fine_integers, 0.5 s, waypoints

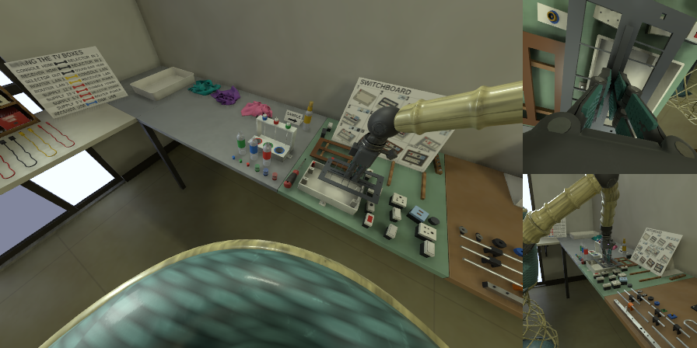R 632 -178 84, 0 -1 -100, -97 25 -1, 9. Base. Camera 123 23 602, 60 20 -77, 31 -95 0
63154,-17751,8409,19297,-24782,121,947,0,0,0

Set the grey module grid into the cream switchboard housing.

60666,-11654,7588,19308,-24801,23,473,3,2,3
